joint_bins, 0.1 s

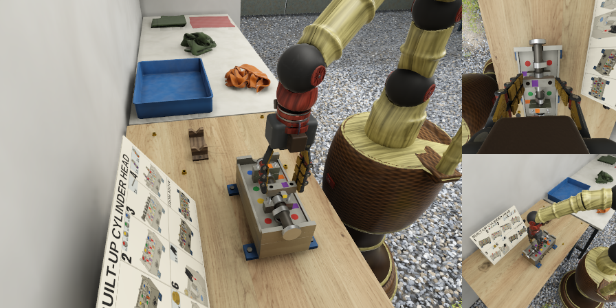R joints -28 7 23 95 0 54 -63, 511 253 181, 0 0 -100, 100 1 0, 71. Torso joints 161. Base. Camera 722 709 659, -15 -76 -63, -98 18 1

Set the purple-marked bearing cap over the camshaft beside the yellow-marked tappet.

128 128 129 128 128 127 128 119 128 128 128 128
